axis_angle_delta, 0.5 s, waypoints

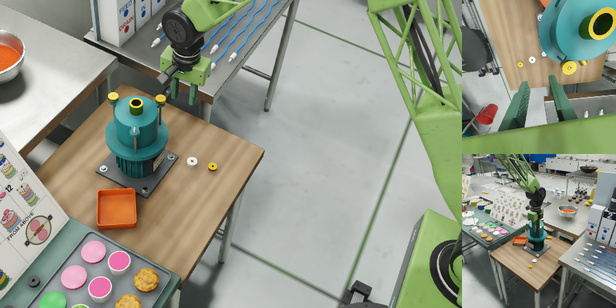R 829 -73 258, -1 0 -100, 99 12 -1, 36. Base. Camera 417 723 1190, 19 -59 -78, -88 -45 12

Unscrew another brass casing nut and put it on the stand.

position: 5.3 1.5 0.8; rotation: -0.01 0.00 -1.00 20.7
base: 0.0 0.0 0.0
